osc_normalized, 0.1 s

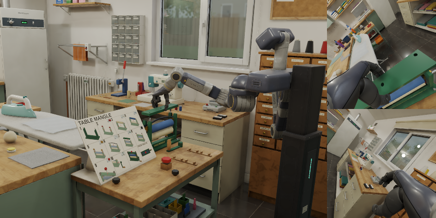R 461 -422 279, 55 -20 -81, 76 -28 58, 56, tips 15 11 125, 23 82 126, 7 82 125, -10 40 66, -22 39 60. L 609 261 228, 0 0 -100, -97 -25 0, 51, tips 15 -15 124, 24 -80 125, 7 -80 125, -10 -43 56, -22 -42 51. Base. Camera -821 1450 644, 74 -63 -22, -64 -77 3

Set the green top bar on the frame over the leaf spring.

[0.000, 0.000, 0.000, 0.000, 0.000, 0.000, -0.17, 0.000, 0.000, 0.000, 0.000, 0.000, 0.000, 0.000, 0.000, 0.000, 0.000, 0.000, 0.000, 0.000, 0.000, 0.000, -0.005, 0.001, -0.017, 0.016, 0.000, 0.000, 0.25, 0.000, 0.000, 0.000, 0.000, 0.000, 0.000, 0.000, 0.000, 0.000, 0.000, 0.000, 0.000, 0.000, 0.000, 0.000, 0.000, 0.000, 0.000]
